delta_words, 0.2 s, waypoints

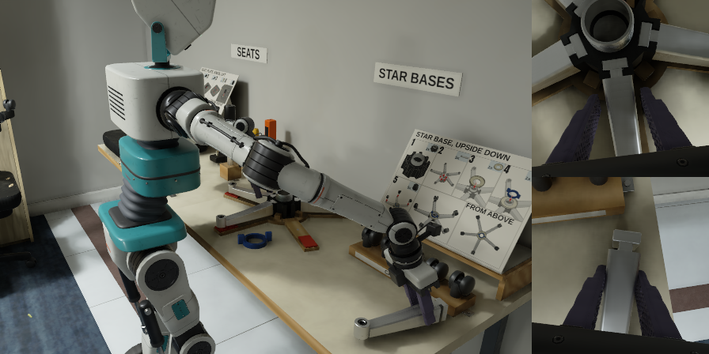R 374 650 845, 36 92 12, 31 0 -95, 36. L 2 632 1514, 29 93 -24, -64 0 -77, 52. Base. Camera 692, 0 35 94, 100 -1 0

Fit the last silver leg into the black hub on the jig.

R left 3 up 42 away 5 tipaway 0 close 36 L left 11 up 40 away 9 tipaway 1 cw 2
